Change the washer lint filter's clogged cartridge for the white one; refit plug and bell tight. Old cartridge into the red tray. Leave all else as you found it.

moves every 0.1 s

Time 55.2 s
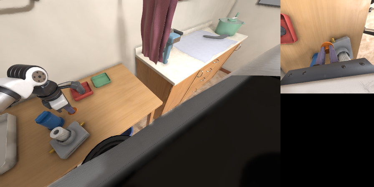C552 R412604305500600501571501429014e410549213

R489462447
R489477448
R490492454
R494508470
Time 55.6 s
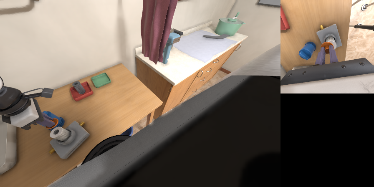C552 R408593284500600500571500429014e420548194

R498517487e504514488
R499514497
hold
R500501500
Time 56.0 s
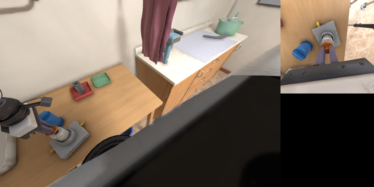C552 R407597280500600500571500429014e421552191

hold
hold
hold
R500505500
R501511500
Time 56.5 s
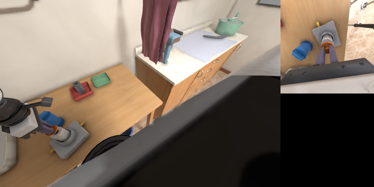C552 R407598280500600500571500429014e421552191

R501513500
R500511500
R500509500
R500506500
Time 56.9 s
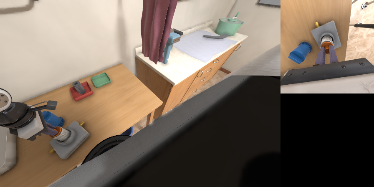C552 R407603280500600500571500429014e421554191

R500503500
hold
hold
R500500500
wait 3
R500500500500500500520
hold
hold
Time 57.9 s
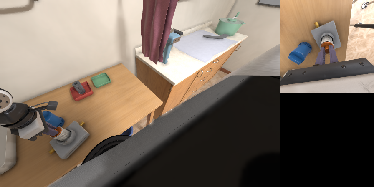C552 R407604280500600500571500429014e421554191

hold
hold
hold
R499495500500500500511
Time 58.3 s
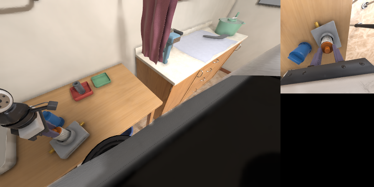C552 R407603280500600500571500429041e421554191

R499483501
R493475504500500500514
R480477512
R466487521500500500521
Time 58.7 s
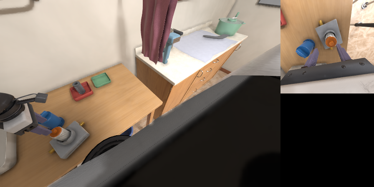C552 R402594284500600500571500429066e420550194

R453501529
R447512532500500500522
R448519531
R455522527e480515534
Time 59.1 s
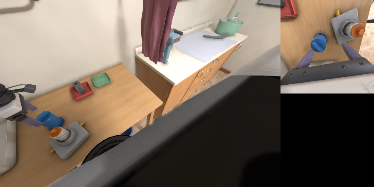C552 R381599297501600500571499429096e411551210

R468521520
R481517512
R491509505
hold
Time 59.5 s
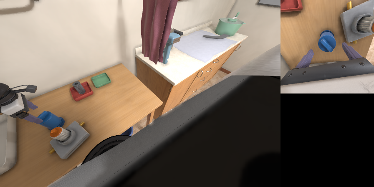C552 R374605301501600500571500429096e406556217

hold
R501514501500500501497
R501528501500500500487
R501534501
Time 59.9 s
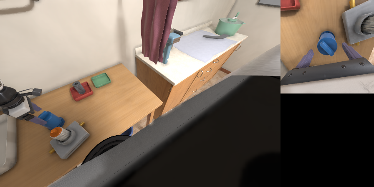C552 R374612301500600500571500429096e406559217

R500531500
R501523500
R501515500
R500507500
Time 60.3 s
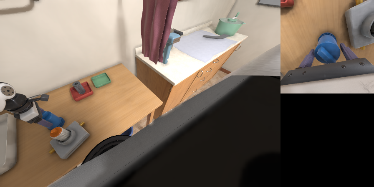C552 R374621301500600500571500429083e405563216

R500502500500500500460
R500500500500500500460
R500500500500500500460
R500500500500500500490
R500500500500500500490
R500500500500500500490
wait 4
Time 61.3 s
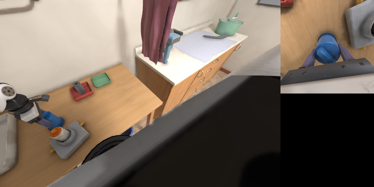C552 R374621301500600500571500429069e405564216

R500486500500497500500
R500470500500493500500
R503454498500490500500
R507445495500488500500
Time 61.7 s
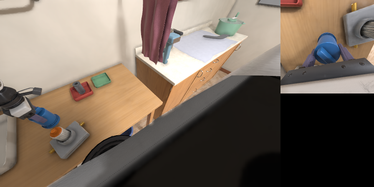C552 R375607301500600500578500437069e406558216

R513442491500487500500e510471493
R520444487499486500500e513472489
R527449482499486500500
R534454478500486500500
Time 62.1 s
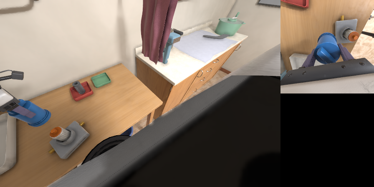C552 R384584295499600500589501454069e412545211

R541464474500487500500
R546474471500487499500
R545489472500488499500e521498468
R539501475500489499500e516507472
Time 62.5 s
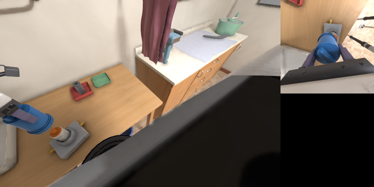C552 R402576283499600501596501471069e422538198

R525512484500492499500
R511517493500494499500
R503513498
hold
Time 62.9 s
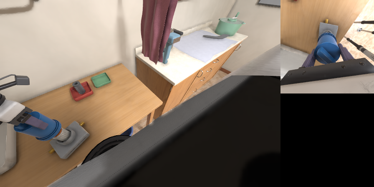C552 R407581280500600500598500478069e425541193

hold
hold
R501511501
R501522501
R501529501
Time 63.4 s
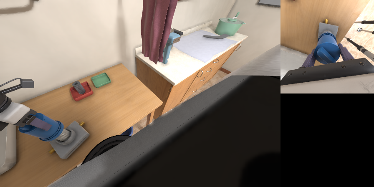C552 R407586280500600500598500478069e424543192

R500531500
R500530500
R501526500
R501520500
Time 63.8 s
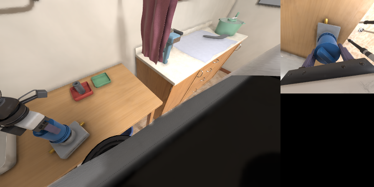C552 R407598280500600500598500478069e423548191

R500514500e497509500
R500507500
hold
hold
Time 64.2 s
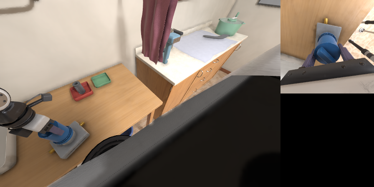C552 R407602280500600500598500478069e422550191

hold
R499500500
R499501500
R499503500
R500503500
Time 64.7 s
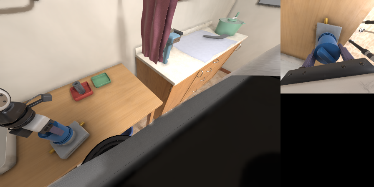C552 R407603280500600500598500478069e422550191

R500503500
R500503500
R500503500500509500500
R500502500500525500500
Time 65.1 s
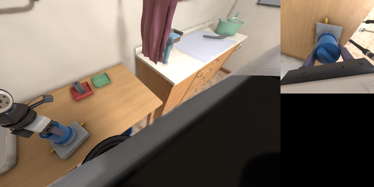C552 R407604280500600500597500474069e422551191

R500502500500538500500
R500502500500544500500
R500502500500546500500
R500502500500547501500
